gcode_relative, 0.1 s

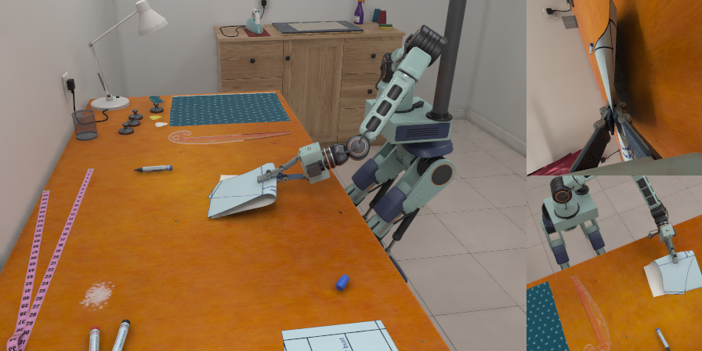R 585 392 63, 92 -15 -35, -35 6 -94, 1. Camera 801 1639 703, -15 -88 -44, -99 17 0

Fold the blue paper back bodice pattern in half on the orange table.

G91 G1 X-6.4 Y0.9 Z-10.5 A0.1 B0.4 C0.0 S0.0
